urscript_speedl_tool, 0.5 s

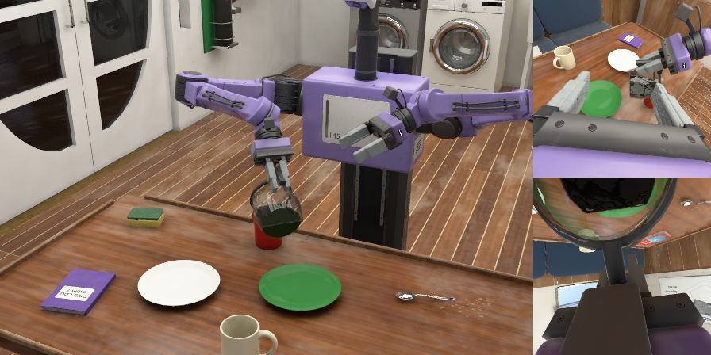R 23 670 1429, 20 63 -75, 96 3 28, 20. L 193 567 1409, -88 42 -23, -23 4 97, 94. Camera 897, -1 41 91, 100 2 0

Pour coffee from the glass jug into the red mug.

speedl(in_tool([0.002, 0.000, -0.010, 0.00, -0.07, 0.01]), a=5) # right
rq_move(254) # right
speedl(in_tool([0.000, 0.000, 0.000, 0.00, 0.00, 0.00]), a=5) # left
rq_move(0) # left
